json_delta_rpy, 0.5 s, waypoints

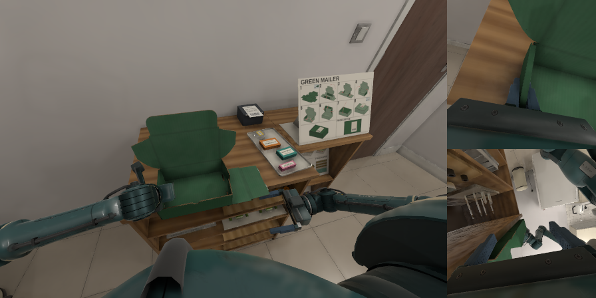R 317 -233 -25, 14 98 -17, -99 14 1, 110. L 456 105 30, 63 -2 -77, -1 -100 2, 10. Base. Head -15 42. Camera 110 -22 498, 72 -19 -67, -26 -97 0

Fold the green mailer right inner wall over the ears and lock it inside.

{"right": {"position": {"x": 4.6, "y": 5.6, "z": 65.2}, "rotation": {"roll": -11.8, "pitch": 0.9, "yaw": 2.7}}, "left": {"position": {"x": -1.0, "y": -0.1, "z": -2.9}, "grip": 0.07}}
